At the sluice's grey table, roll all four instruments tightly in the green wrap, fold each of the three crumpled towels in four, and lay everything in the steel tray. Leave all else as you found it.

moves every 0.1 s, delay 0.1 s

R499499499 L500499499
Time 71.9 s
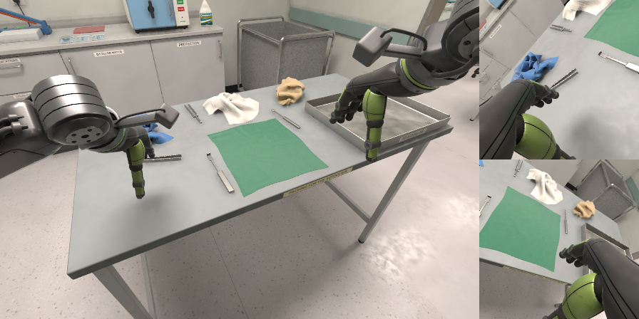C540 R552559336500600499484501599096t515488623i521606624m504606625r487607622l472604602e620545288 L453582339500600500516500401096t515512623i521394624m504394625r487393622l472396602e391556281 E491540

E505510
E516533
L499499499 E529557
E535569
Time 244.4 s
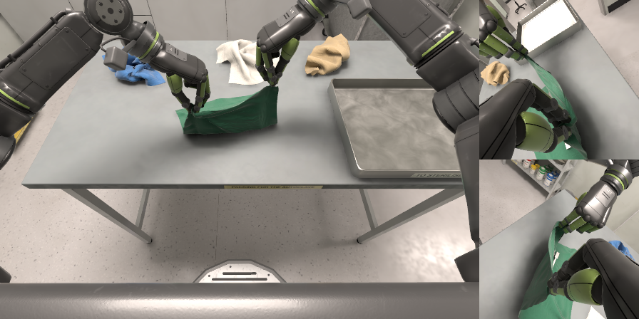C558 R521586355500600490401498483000t514543625i522548625m506549626r490543556l478542551e588559310 L477596345500600490401499486000t517461625i525450626m508450626r490457556l478458551e402570299 E500558

R500498501499500500500
R500499499 L501498499
hold
hold
hold
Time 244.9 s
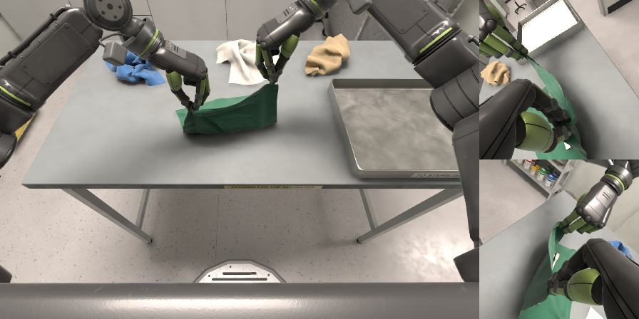C558 R521586356500599489401498483000t514543625i522548625m506549626r490543556l478542551e587558311 L476596346500599490401499486000t517461625i525450626m508450626r490457556l478458551e403570299 E500558

hold
R501499499
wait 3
R500498499
R500497500 L500498500
R499496501 L499497501
R499495503 L499497501
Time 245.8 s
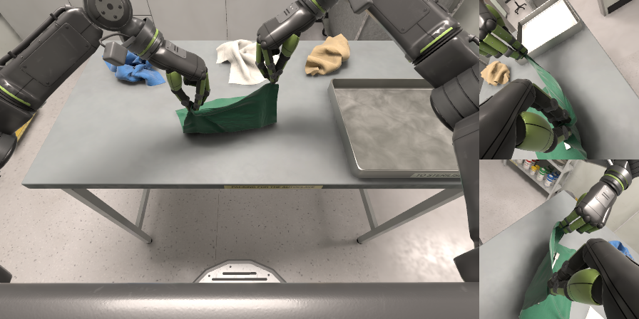C558 R521586356500599489401498483000t514543625i522548625m506549626r490543556l478542551e587558311 L476596346500599490401499486000t517461625i525450626m508450626r490457556l478458551e403569299 E500558

R499493504 L500497501
R499492504 L500496502
R499493504 L500496502
R498493505 L499496501
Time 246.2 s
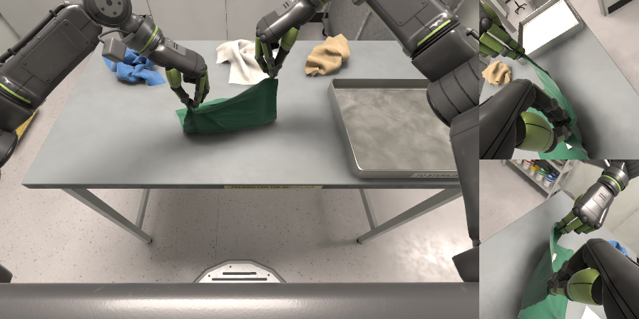C558 R520583358500599489401498483000t514543625i522548625m506549626r490543556l478542551e585556312 L476595347500599490401499486000t517461625i525450626m508450626r490457556l478458551e403569300 E500558

R498493505 L499496501
R499493504 L499496502
R499493503 L500496502
R499494503 L500496501
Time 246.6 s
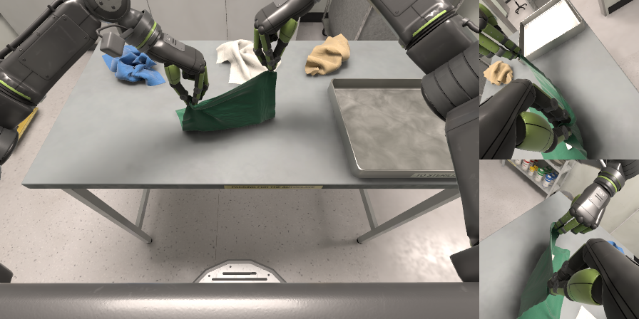C558 R520581361500599489401498483000t514543625i522548625m506549626r490543556l478542551e582554313 L476593348500599490401499486000t517461625i525450626m508450626r490457556l478458551e404568301 E500558

R500496502 L500497500
R500497501
hold
hold
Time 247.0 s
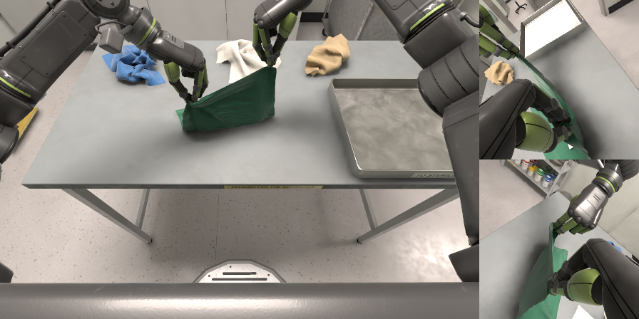C558 R519579362500599489401498483000t514543625i522548625m506549626r490543556l478542551e580552313 L476593349500599490401499486000t517461625i525450626m508450626r490457556l478458551e404568301 E500558

hold
R501500496501500500500 L501499497
R502501492 L501500495501500500500
R503503487502501500500 L502502492502500500500
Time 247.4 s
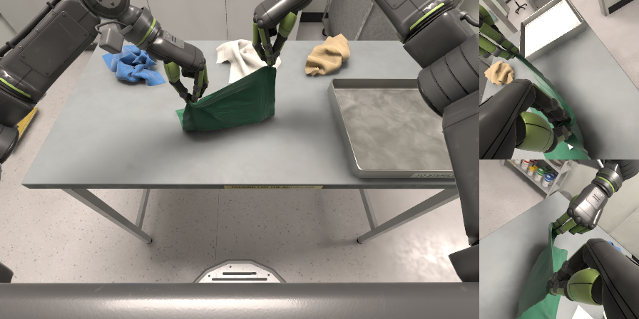C558 R519579362500599490401498483000t514543625i522548625m506549626r490543556l478542551e580553313 L476593349500599490401499486000t517461625i525450626m508450626r490457556l478458551e404568301 E500558

R504504482502501500500 L503504488503500500500
R506506478503501500500 L503506484503500500500
R506507476503501500500e525509488 L503506483503500500500
R506509475503501500500e524507488 L504506483503500500500
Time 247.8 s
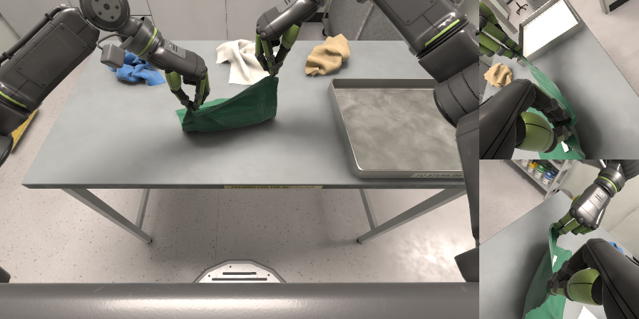C558 R521582355500600494401499484000t514543625i522548625m506549626r490543556l478542551e589557310 L477595344500600493401500486000t517461625i525450626m508450626r490457556l478458551e401570298 E500558

R506509475503501500500 L504507483503500500500
R506510475503501500500 L503508483503500500500
R505510476502501500500 L503509483503500500500
R505513478501501500500 L503509484
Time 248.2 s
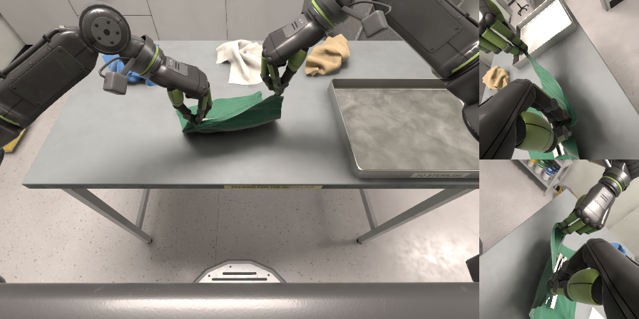C558 R523586345500600499401500486000t514543625i522548625m506549626r490543556l478542551e599560304 L478598338500600498401500486000t517461625i525450626m508450626r490457556l478458551e397572294 E500558

R505515479501501500500 L503510486
R505517480 L503511487
R505519481500501500500 L503512488
R504519482 L502512488
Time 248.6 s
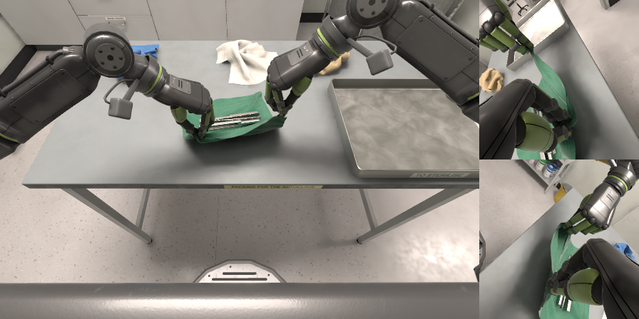C558 R525593336500600500401500487000t514543625i522548625m506549626r490543556l478542551e606565298 L479603332500600500401500486000t517461625i525450626m508450626r490457556l478458551e395575291 E500558

R504519482500501500500 L502512488501500500500
R504518482500501500500 L502512488
R504518483500501500500 L503512488
R504519485500501500500 L502512489
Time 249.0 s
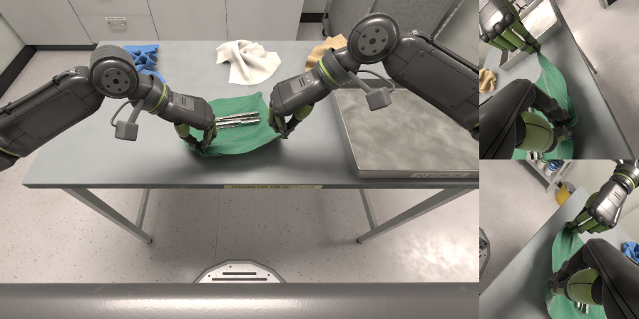C558 R527601328500600500401500489000t514543625i522548625m506549626r490543556l478542551e611569293 L480609327500600500401500486000t517461625i525450626m508450626r490457556l478458551e394577289 E500558

R503519487500501500500 L502512491
R502519490500502500500 L502511492
R502519491e505504492 L501511493
R502519492500501500500 L501511493
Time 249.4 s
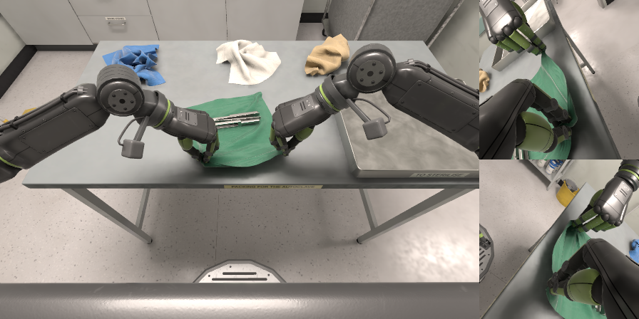C558 R528610323500600500400500491000t514543625i522548625m506549626r490543556l478542551e615572288 L481615323500600500401500486000t517461625i525450626m508450626r490457556l478458551e393580286 E500558

R502519493500501500500 L501511494
R501517493500501500500 L501510494
R501514494500501500500 L501508495
R501509496 L501506496
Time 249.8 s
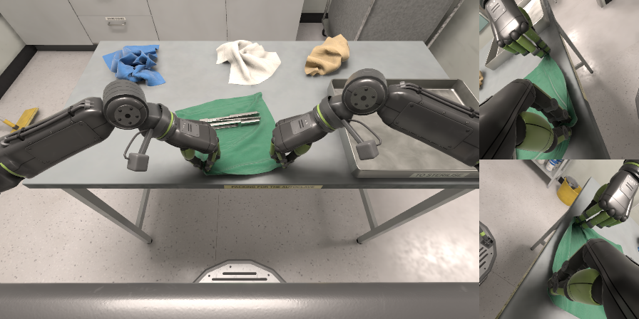C558 R529619320500600500400500492000t514543625i522548625m506549626r490543556l478542551e616575285 L482620321500600500401500486000t517461625i525450626m508450626r490457556l478458551e393582285 E500558

R501505497 L500503498
R500502498 L500501499
hold
hold
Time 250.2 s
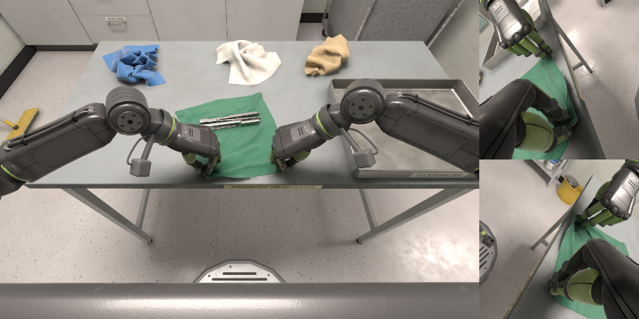C558 R530622319500600500400500493000t514543625i522548625m506549626r490543556l478542551e617576284 L482622320500600500401500486000t517461625i525450626m508450626r490457556l478458551e392583284 E500558

hold
R501499499t504529487i498488494m499488492r500500501l500499501 L499499498t501474488i495512495m497511493r500500501
R502498499t502509496i501504501m500502497r500499502l501498502 L497499498t499491495i498499499m498498497r500501502l501501503
R502498499t502488500i503516502m501518501r500498505l501499505 L496499498t498511499i499484500m499483499r500502507l501502507
R502498499t503481499i503522500m501519500r500498508l501498505 L497498498t498518500i499480500m500481500r500502508l500502505
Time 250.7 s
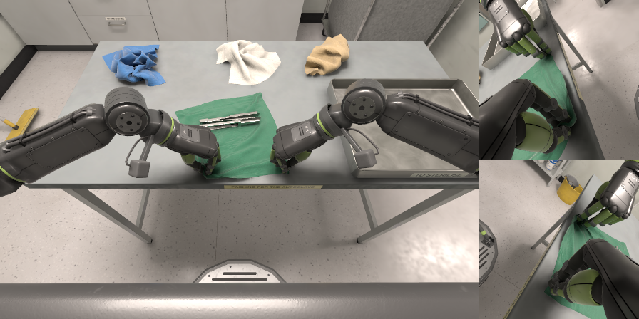C558 R530622319500600500400500493000t513544625i521552626m505552625r490542557l478541552e617576283 L481622320500600500401500486000t516460624i525447626m506448624r490458558l478459553e392583283 E500558

R502499500t501479500i502518499m501516500 L497498498t498522501i499480499m500480501
R502499500t500485500i501511499m500510499r500499505l500500502 L497499498t500512501i499490500m500490501r500501503l500500502
R502498499r500500502l500500502 L497499498t500504500m500496500r500500502
R502498499 L497499498
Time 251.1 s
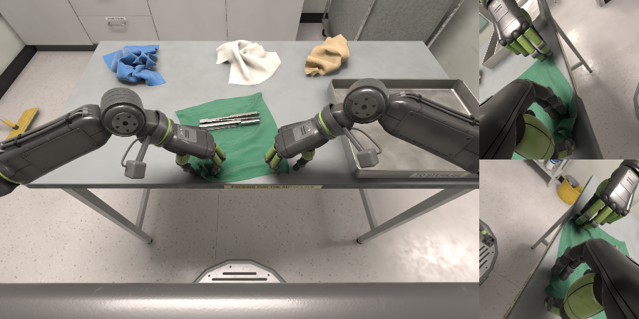C558 R531622319500600500400500493033t515523625i524571625m506571625r490540565l479540557e617576283 L480622319500600500401500486037t515480624i523427625m506427625r490460565l478460558e391582282 E500558

Rr500500501l500500502 Lt500499500m500501500l501500501
hold
Rl500500501
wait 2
R500497499500501500500 L500497499500499500500
R500495499 L500495499
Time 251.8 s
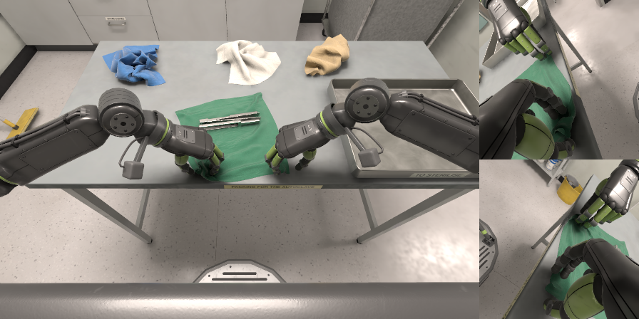C558 R531621319500600500400500493036t515521625i524572625m506573625r490540566l478539559e618575283 L479622319500600500401500486036t515479624i523427626m506428625r490460566l479460559e390582282 E500558

R501492500501501500500 L499492499500499500500
R501490501 L499489499500499500500
R500487503500502500500 L498486500500498500500
R499486506500504500500 L497486503500496500500
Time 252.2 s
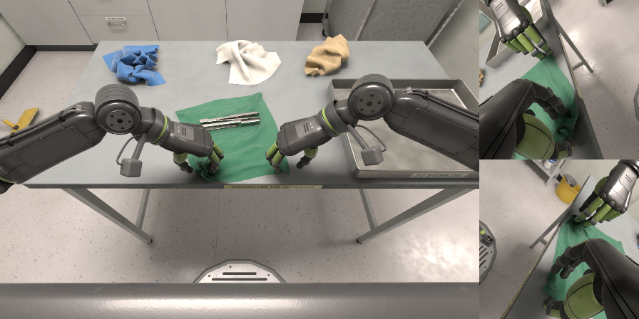C558 R532619319500600500400500494036t515521625i524572625m506573625r490540566l478539559e618574283 L479619319500600500401500485036t515479624i523427626m506428625r490460566l479460559e390581282 E500558

R497488513500505500500 L495488509500494500500e497491503
R496491521500507500500 L493491515500492500500
R494494529500510500500 L491494522500488500500
R492496536500512500500e486498517 L489496527500486500500
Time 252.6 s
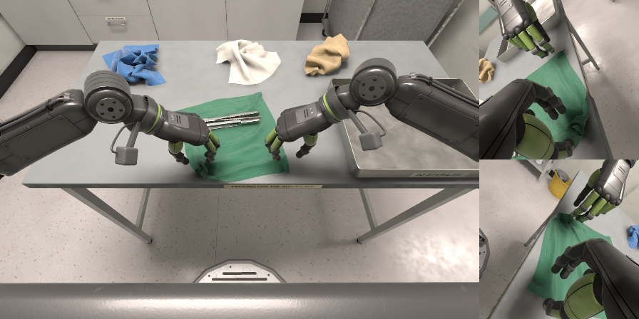C558 R531614325500600500400500502036t515521625i524572625m506573625r490540566l478539559e616573286 L477614323500600500403500476036t515479624i523427626m506428625r490460566l479460559e389577283 E500558

R491497539500512500500e484497518 L489497529500485500500
R491498540501512500500 L489498530500484500500
R491498540501513500500 L488498531500484500500
R491498540500513500500 L488498531501485500500
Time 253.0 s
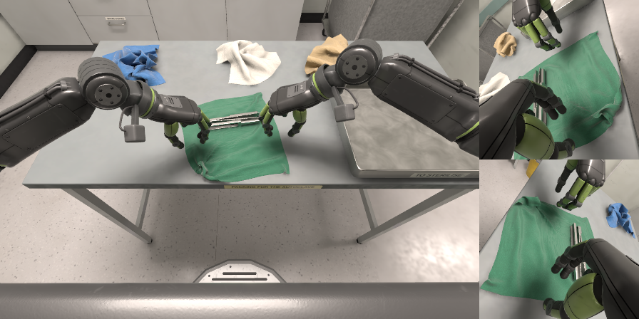C558 R527613342500600500402500520036t515521625i524572625m506573625r490540566l478539559e609573293 L472613336500600500411500455036t515479624i523427626m506428625r490460566l479460559e389577284 E500558

R491497540501513500500 L488497531501485500500
R491498540501513500500 L488498531500484500500
R492498540501513500500 L488498530500484500500
R492498539501513500500 L489498529501485501500
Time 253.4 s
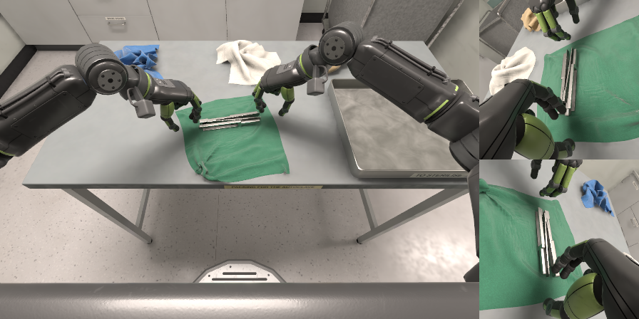C558 R523613360500600499408501539036t515521625i524572625m506573625r490540566l478539559e600572301 L467613350501600500424500435036t515479624i523427626m506428625r490460566l479460559e392577286 E500558

R492497535501512501500 L490498527501486501500
R494497529501509501500 L492498522500488500500
R496498520501507500500 L494498515500492500500
R498498512 L497498509501495500500
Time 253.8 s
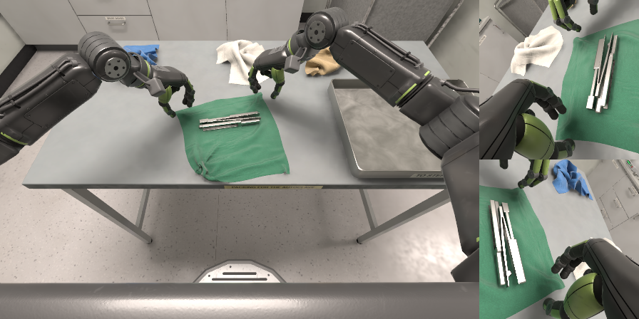C558 R520612376500600499416500554036t515521625i524572625m506573625r490540566l478539559e589571307 L463612361500600500439500421036t515479624i523427626m506428625r490460566l479460559e395577290 E500558

R499499505501502500500 L499498504
hold
hold
hold
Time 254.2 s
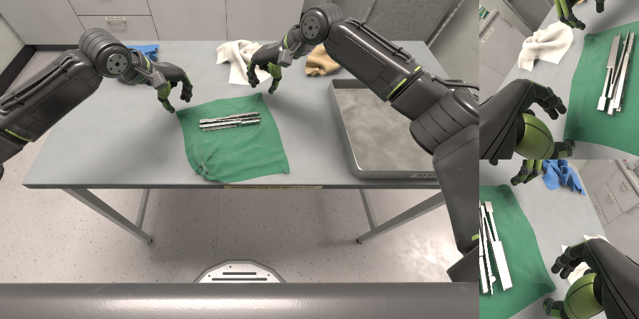C558 R519612379500600500418500557036t515521625i524572625m506573625r490540566l478539559e587570308 L461612364500600500443500418036t515479624i523427626m506428625r490460566l479460559e396577291 E500558

R500500500500498500500 L501500499500501500500
R499501500500496500500 L501502500500502500500
R496503501501493500500 L502504502500504500500
R495506503502490499500 L503506503500506500500
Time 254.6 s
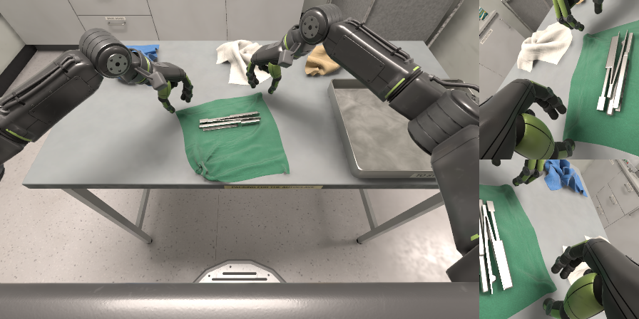C558 R518613380500600500417500555036t515521625i524572625m506573625r490540566l478539559e586571309 L462613365500600500441500419036t515479624i523427626m506428625r490460566l479460559e396577291 E500558

R493508504502488499500 L504507504500508500500
R493508504502487500500 L504508504500509500500
R493508503502487500500 L504508504501508500500
R494508502502489500500 L503508503501507500500
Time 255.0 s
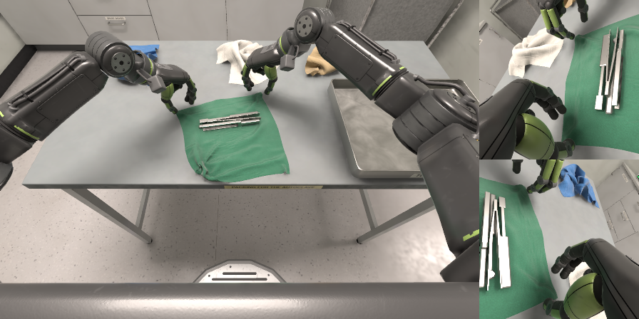C558 R515616382500600503408499540036t515521625i524572625m506573625r490540566l478539559e580572310 L463616367500600500433500426036t515479624i523427626m506428625r490460566l479460559e398578292 E500558

R496507501502493500500 L503507502500505500500
R498506501501496500500 L502506501
R500505500501498500500 L501505499500501500500
R500505499 L501505499
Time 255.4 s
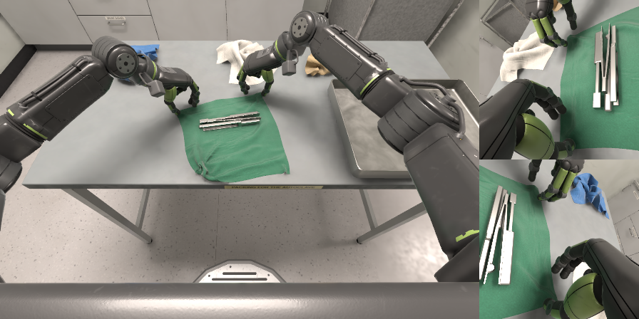C558 R513620383500600505404499528036t515521625i524572625m506573625r490540566l478539559e575573311 L464620368500600500427500431036t515479624i523427626m506428625r490460566l479460559e400579293 E500558

R501505499 L501504499
R501505499500500500500 L500504499
R501504499e498498502 L500504499
R500503499 L500503499
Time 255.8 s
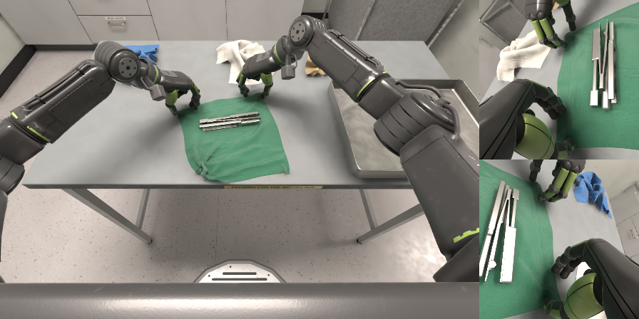C558 R513623383500600505404499528036t515521625i524572625m506573625r490540566l478539559e574574311 L464622368501600500427500432036t515479624i523427626m506428625r490460566l479460559e400580293 E500558

R501502499 L501502499
hold
R501500498 L501500499
hold
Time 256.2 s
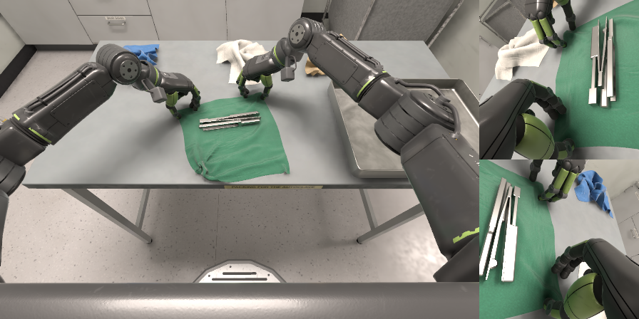C558 R513624383500600506404499528036t515521625i524572625m506573625r490540566l478539559e574573311 L464623368501600500427500432036t515479624i523427626m506428625r490460566l479460559e400581293 E500558

hold
R500500499t500506500i500495500m500495500 L502500499t500496500i501506500m500505500
R499500499 L503500500
R498500498t500506500i500494500m500495500 L503500500t500496500i500506500m500505500
R497500498t501506500i500494500m500495500 L503500500t500496500i500506500m500505500
R497500499t501506500i500494500m500495500 L503500500t500496500i500506500m500505500
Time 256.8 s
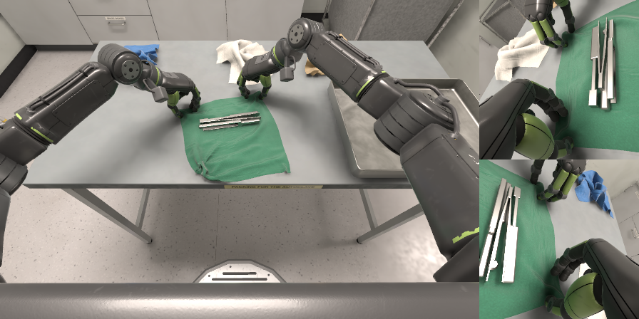C558 R513624383500600505404499528026t514526625i524567626m506568625r490540566l478539559e574573312 L465623368500600500427500432028t515476624i524433626m506433625r490460566l479460559e401581293 E500558

R498500499i500494500m500495500 L503500500t500496500i500506500m500505500
R498500499t500506500i500494500m500495500 L502500500t500496500i500506500m500505500
R497500498t500506500i500494500m500495500 L502500500t501496500i500506500m500505500
R497500498t500506500i500494500m500495500 L503500500t501496500i500507499m500505500
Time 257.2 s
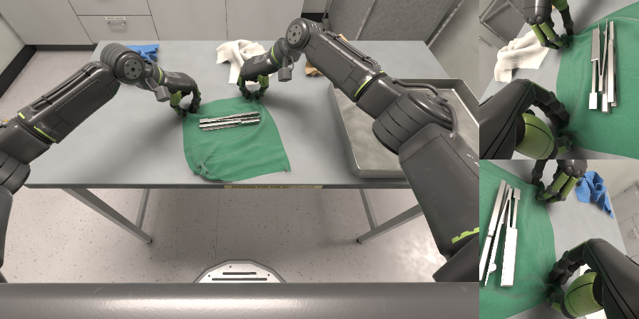C558 R512624383500600505404499528014t515532625i524560626m506562625r490540566l478539559e573573312 L466623369501600500427500432017t514472624i524440626m506439625r490460566l479460559e402581294 E500558

R497500498t501506500i499494500m500495500 L503500500t500495500i500507499m500505500
R497500499t501506500i499494500m500495500 L502500500t500495500i500506500m500505500
R497500499t501507499i500493499m500495500 L502500500t500495500i500505500m500505500
Rt500508499i500494498m500495500 L502500500t500495500i499505499m500505500
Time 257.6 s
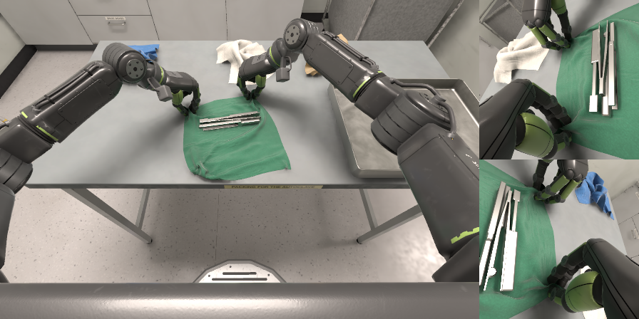C558 R510624383500600505404499528001t515538625i524553626m506556625r490540566l478539559e572573312 L467623369500600500427500432005t515467624i524448626m506445625r490460566l479460559e402581294 E500558

Rm500495499 Lt500495500i499504499m500505500
Rt500503499m500494499 Lt500494500i500503499m500505500
Rt501505499i499499500m500498499 Lt500493500m500504500
Rt502515494i497494498m499493496r500500498l501500499
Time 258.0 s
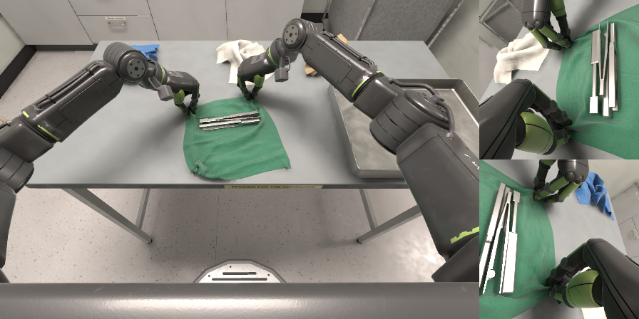C558 R510623383500600505404499528000t514539626i525550625m506553626r490540566l478539559e572573312 L467623369500600500427500432000t515464625i524451625m506450626r490460566l479460559e403581295 E500558

Rt503526489i496489495m499489493r500500497l501500497 Lt501485495i498506498m499507496r500500499
Rt504532484i495485493m499485491 Lt503474489i496510495m498512493r500500497l500500498
R501500499r500500497 Lt504466484i494514493m498516490
Ri495486494r500500497l500500498 Lr500500497l501500497
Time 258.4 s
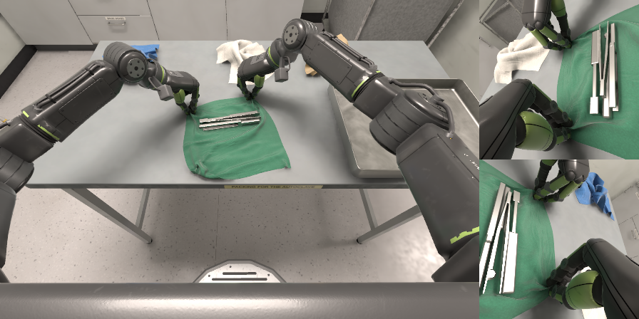C558 R510624383500600505404499528000t514540625i524549625m506552626r490540564l479540557e572573312 L467623370500600500427500432000t515463626i525453625m507451626r490460565l479460558e403581295 E500558

R501499498i495488494l500500498 L501500499r500500497
R501497498501500500500m501486492r500500497l500501498 L500499498501500500500l501499498
R501494497502500500500r500500497l501501498 L500496498502500500500r500500497l500500498
R501491496502500500500t505530486i494491496l500501498 L501494497502500500500l500500498
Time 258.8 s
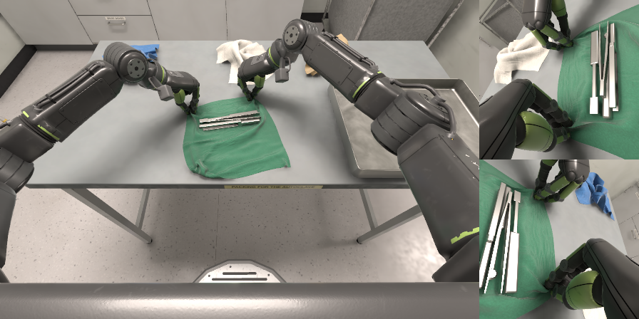C558 R510623382500600506404499528000t513542624i526546624m504552625r490540561l479540555e573573312 L467623369500600501427501432000t514462625i525452625m506451626r490460562l479460555e403581294 E500558

R501489495503500500500r500501497l500501498 L502491496503500500500r500499497l500500498
R501487494504500500500i494489495l500501498 L501490496504500500500r500499497l500499498
R502487493504500500500i496487494 L501491495504500500500l500499498
R502487493504500500500r499501499 L502491494504500500500r500499498e494496497
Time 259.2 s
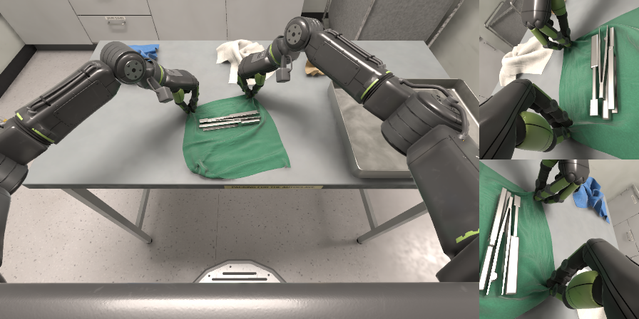C558 R510620381500599510404498528000t514542625i523549625m507553626r490541557l479541552e578573310 L467620368500600505427504432000t514462625i525452625m506451626r490459558l479460553e401581293 E500558

R502488491505500500500l500500499 L502491493505500500500l500499499
R502489490506500500500t504530486r499501499 L501492493506500500500r500499499
R503491489506500500500r500502499 L501493492506500500500r500499499
R502491489506499500500 L502493492506500500500
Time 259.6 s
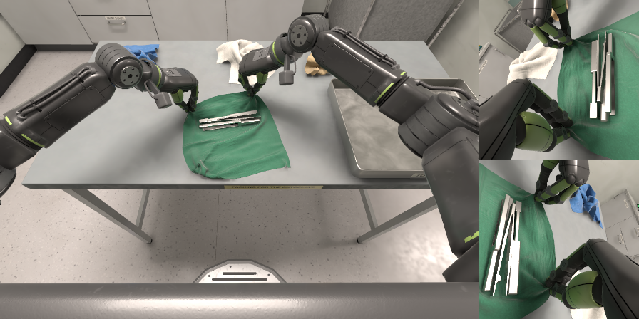C558 R511615378501598518404496528000t514542625i525548625m507553626r490542556l478542551e584573308 L468617366501599512427509432000t514462625i525452625m506451626r490459557l478458551e398580291 E500558

R502492488506499500500 L503494491506500500500r499498499
R502493488506500500500 L502495491506500500500
R503495487505500500500 L502496491506500500500
R503496487505500500500 L502496490506500500500
